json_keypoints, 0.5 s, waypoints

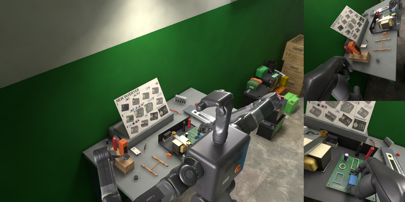R 320 -362 60, 7 33 -94, 99 -17 1, 12, tips 15 28 124, 15 65 125, 7 45 63, -10 43 56, -22 42 51. L 365 341 274, 0 0 -100, -70 71 0, 27, tips 16 -18 107, 16 -76 107, 6 -43 74, -10 -40 66, -21 -39 60. Base. Camera -477 882 1375, 59 -57 -57, -70 -71 -1
{"right": {"points": [311.0, -401.4, 173.0, 303.7, -358.9, 59.9, 335.3, -364.4, 60.4], "thumb": [15.2, 27.8, 124.2], "index": [14.9, 65.1, 125.2], "middle": [6.7, 44.7, 63.2], "ring": [-10.0, 43.1, 55.9], "little": [-21.9, 42.0, 50.6]}, "left": {"points": [364.8, 341.3, 393.8, 348.1, 357.5, 273.8, 381.0, 324.3, 273.8], "thumb": [16.2, -17.7, 106.6], "index": [16.3, -75.8, 107.4], "middle": [6.4, -43.2, 73.8], "ring": [-9.8, -40.0, 66.0], "little": [-21.2, -38.9, 59.7]}, "base": [0.0, 0.0, 0.000]}

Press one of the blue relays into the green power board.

{"right": {"points": [311.1, -401.5, 173.5, 309.8, -360.0, 60.5, 329.5, -363.5, 60.7], "thumb": [15.0, 47.9, 118.2], "index": [18.2, 45.4, 118.5], "middle": [6.7, 44.3, 63.2], "ring": [-10.1, 43.3, 55.7], "little": [-21.5, 42.0, 50.5]}, "left": {"points": [364.7, 341.4, 393.7, 348.0, 357.6, 273.7, 380.9, 324.3, 273.8], "index": [16.9, -76.7, 107.4], "middle": [6.4, -43.7, 73.1], "ring": [-9.9, -39.9, 65.8], "little": [-21.0, -38.8, 59.8]}, "base": [0.1, -0.2, 0.000]}
